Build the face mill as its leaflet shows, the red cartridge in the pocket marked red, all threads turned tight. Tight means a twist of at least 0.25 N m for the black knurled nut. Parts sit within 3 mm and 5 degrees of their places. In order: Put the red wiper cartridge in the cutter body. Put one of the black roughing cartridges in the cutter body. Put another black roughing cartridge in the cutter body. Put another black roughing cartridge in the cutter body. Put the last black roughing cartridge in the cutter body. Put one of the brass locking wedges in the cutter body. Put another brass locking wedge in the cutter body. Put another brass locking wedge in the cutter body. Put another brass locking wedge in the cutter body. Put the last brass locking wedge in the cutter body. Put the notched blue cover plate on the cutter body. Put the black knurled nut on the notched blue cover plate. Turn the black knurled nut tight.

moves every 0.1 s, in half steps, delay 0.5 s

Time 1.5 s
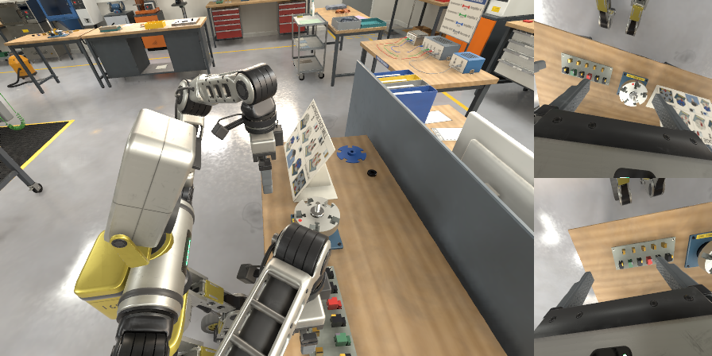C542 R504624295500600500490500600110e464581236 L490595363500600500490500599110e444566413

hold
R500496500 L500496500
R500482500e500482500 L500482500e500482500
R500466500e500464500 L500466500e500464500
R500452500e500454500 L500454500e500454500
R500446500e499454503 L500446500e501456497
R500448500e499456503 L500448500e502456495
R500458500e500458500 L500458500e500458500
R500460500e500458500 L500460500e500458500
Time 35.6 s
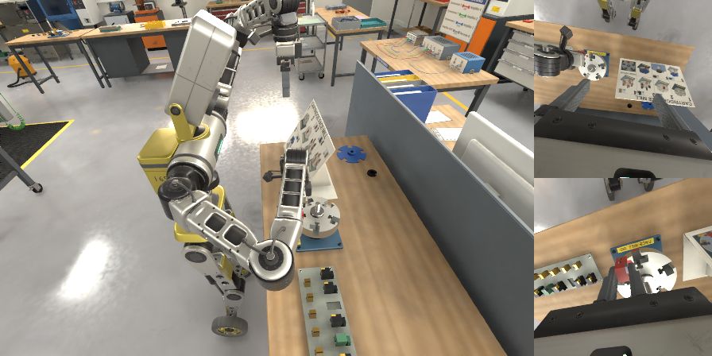C542 R511656385499600499500501600020e492614315 L507573435500600500505500600110e470543491

hold
hold
hold
R500504500
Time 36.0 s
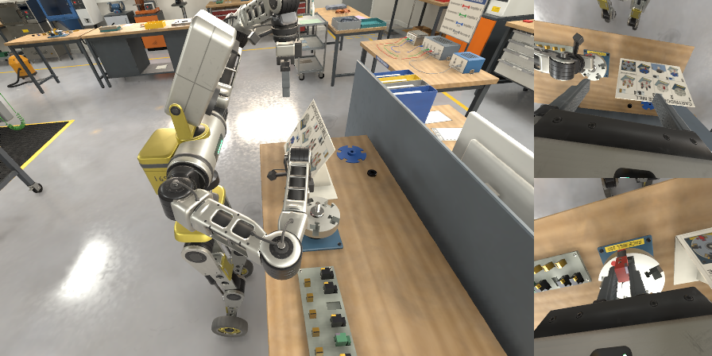C542 R514661391500600500496500600020e497616321 L507573435500600500505500600110e470543491

R500508500
R500512500
R500510500
hold
hold
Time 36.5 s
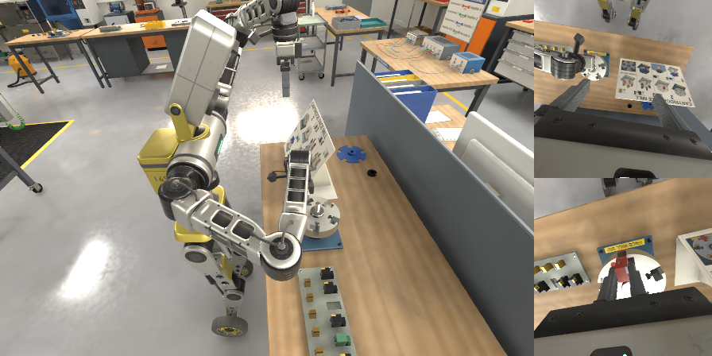C542 R514662391500600500496500600020e497617321 L507573435500600500505500600110e470543491

hold
R500504500
R500510500
R500518500
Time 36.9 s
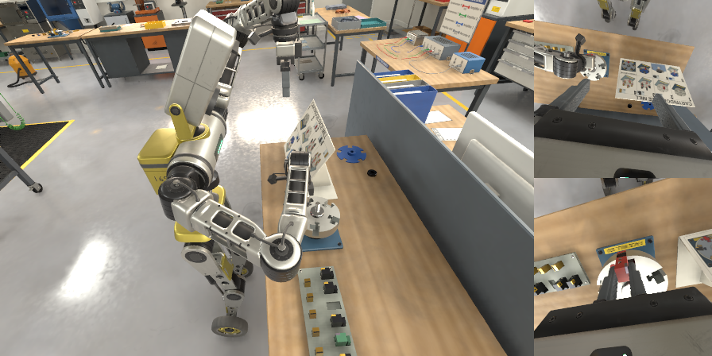C542 R514664391500600500496500600020e496618321 L507573435500600500505500600110e470543491

R500524500
R500522500
R500514500
hold
R500504500500500500513
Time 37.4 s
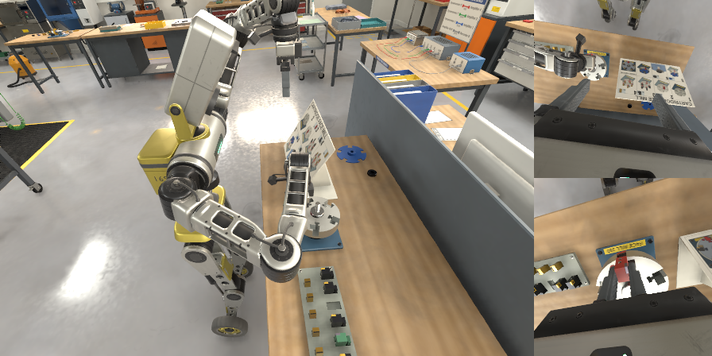C542 R514666391500600500496500600020e496619321 L507573435500600500505500600110e470543491

hold
hold
hold
R500496500
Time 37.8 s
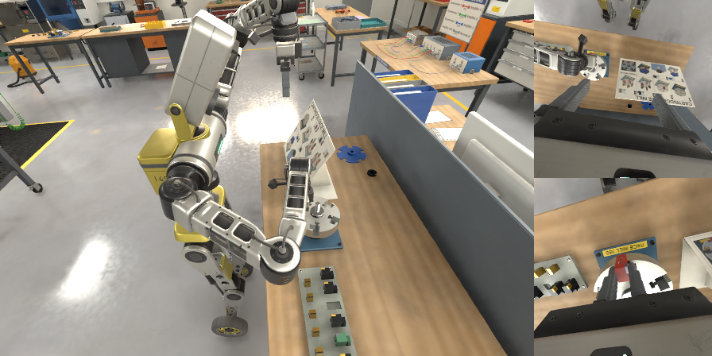C542 R514670391500600500496500600020e496621321 L507573435500600500505500600110e470543491

R500484500
R500472500
R500464496
R503464489
